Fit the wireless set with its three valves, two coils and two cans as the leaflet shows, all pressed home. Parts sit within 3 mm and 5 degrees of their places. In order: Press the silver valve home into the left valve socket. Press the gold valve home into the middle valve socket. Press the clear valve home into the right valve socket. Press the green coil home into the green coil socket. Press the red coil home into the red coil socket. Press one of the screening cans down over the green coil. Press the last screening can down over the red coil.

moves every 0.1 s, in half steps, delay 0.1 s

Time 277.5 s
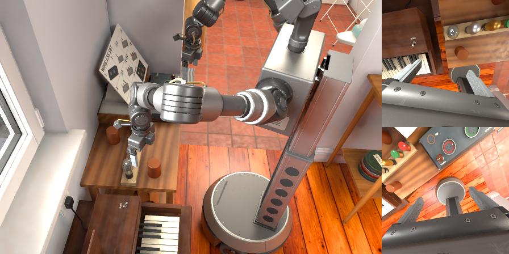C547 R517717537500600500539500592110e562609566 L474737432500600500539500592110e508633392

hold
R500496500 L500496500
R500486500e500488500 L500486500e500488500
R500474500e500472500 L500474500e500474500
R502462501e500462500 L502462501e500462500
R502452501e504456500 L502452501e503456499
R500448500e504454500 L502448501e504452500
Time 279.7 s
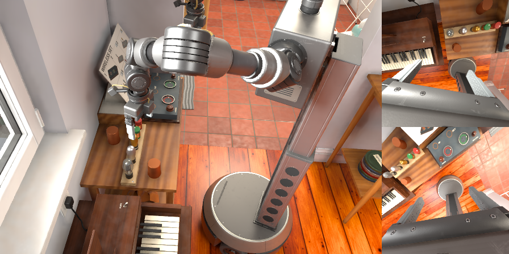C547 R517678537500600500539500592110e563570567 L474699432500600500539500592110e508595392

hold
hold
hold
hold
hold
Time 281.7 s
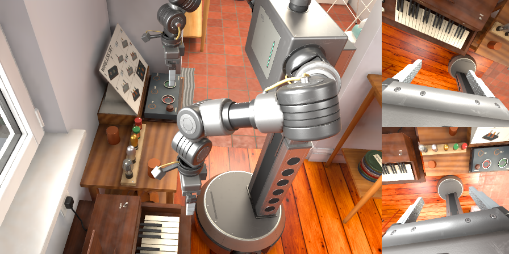C547 R497677475500600500484500599110e520569525 L517698364500600500484500599110e567593348

B506500539
L498498503 B504500527
R500500504 B502500514
R498500506 L497498505
hold
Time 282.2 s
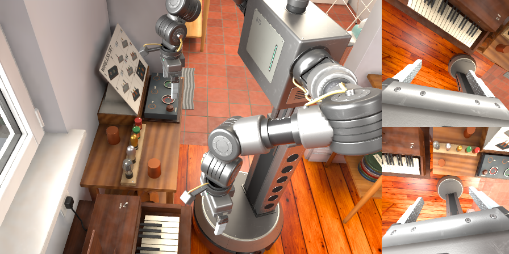C547 R497677460500600500471500596110e514569512 L532698352500600500471500596110e583593343

hold
hold
L501500498
hold
hold
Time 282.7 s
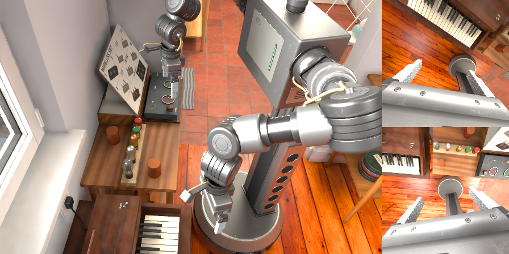C547 R497677461500600500471500596110e514569512 L532697353500600500471500596110e583593343

hold
hold
hold
R503506495495504497500
R507514485488510492500
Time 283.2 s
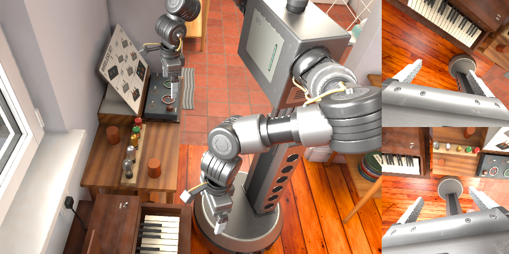C547 R497677461500600500471500596110e514569512 L532697353500600500471500596110e583593343

R511522479479518489500
R513526473470526483500e434544550
R514528466465536477500e418562569
R511526464460546470500e410580580
R504522464456556465500e413594591
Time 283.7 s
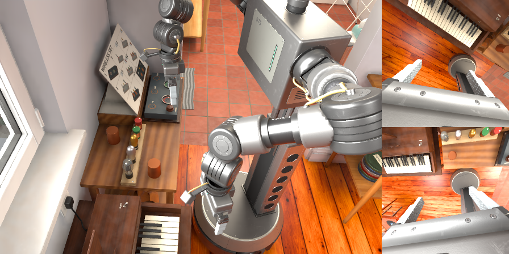C547 R500682454510597478492523597110e500578522 L532697353500600500471500596110e583593343

R492514469454566461500e420610603
R478508479456574457500e431622615
R462504492456580453500e445632622
R446504510460582451500e465632620
R433508531465584451500e484626621
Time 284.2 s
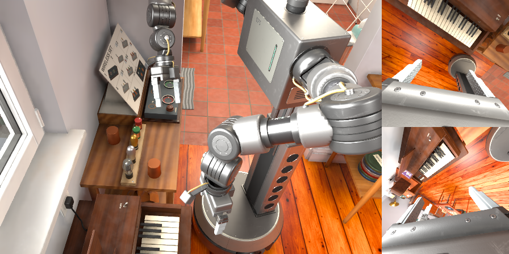C547 R496686447514574435559547566110e481607549 L532697353500600500471500596110e583593343

R428514546470580454500e501614613
R430516557474574459500e514600604
R437518562478566464500e522584592
R444520561482556472500e525566576
R458518551487542480500e522544555
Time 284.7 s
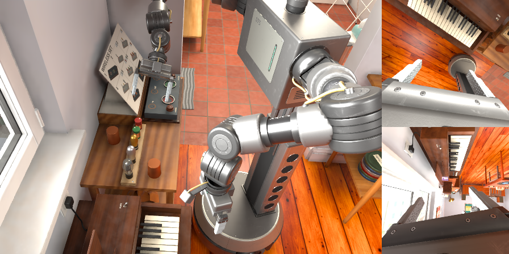C547 R478690460485553417597522497110e481635578 L531697353500600500471500596110e583593343

R472512537493528486500e516528539
R485506519495514492500e509512520
Re503504507
hold
hold
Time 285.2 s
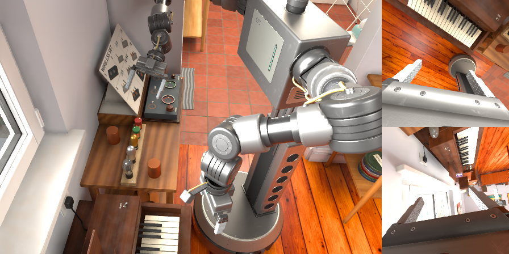C547 R471693468473550418596510474110e485642587 L532697353500600500471500596110e583593343

hold
hold
R499498494497504498500
R494494480491510492500
R490490463485516483500e494532477
R485486450476524475500e493546470
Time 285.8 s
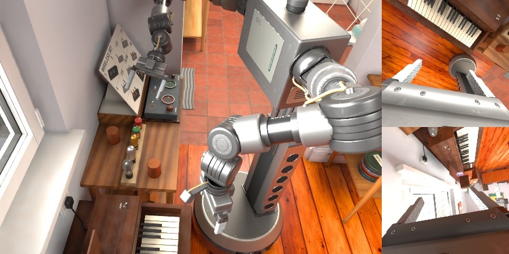C547 R471692466471549417595507471110e484643585 L532697353500600500471500596110e583593343

R480482439467532467500e494558461
R476480434460538458500e497570453
R471480434454544449500e502582444
R466482435445552438500e511596438
R459488445440556431500e522606436
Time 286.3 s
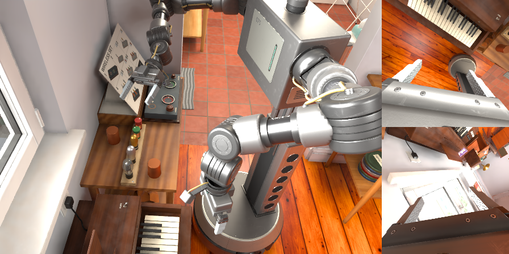C547 R465688450460534415578464449110e483659574 L532697353500600500471500596110e583593343

R453502458435562420500e535614434
R449520476432566413500e548618433
R447544494431572408500e564620434
R451570514430576405500e577616435
R462596533431580404500
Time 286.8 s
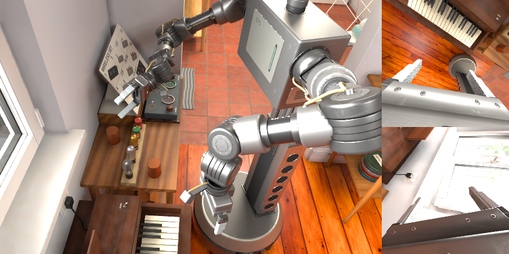C547 R453691441435528429496406467110e493688557 L532697353500600500471500596110e583593343

R476624549436584404500
R495640559442584408500
R517650563449584410500e599574454
R535652563456582417500e593560460
R550640559467574429500e583546468
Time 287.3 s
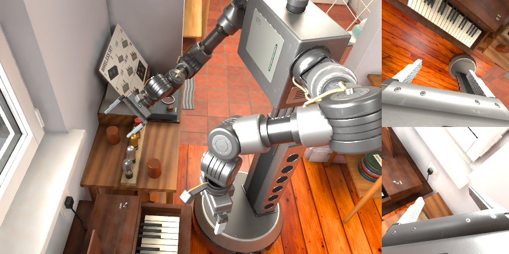C547 R449723453429558460430448548110e519713542 L532697353500600500471500596110e583593343

R559626552475564439500e574536474
R558602542482554450500e561526480
R550578532487542461500e546516484
R535550523493528474500e530510491
R519526512497514486500
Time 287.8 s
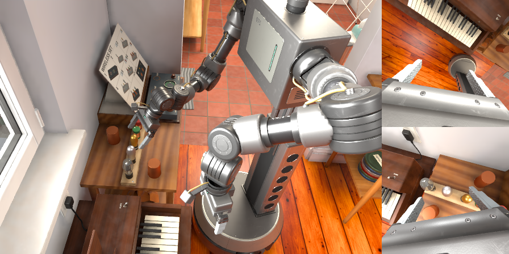C547 R462753465450584478454496589110e538722536 L532697353500600500471500596110e583593343

hold
R500500500
hold
hold
R500500500500500500460
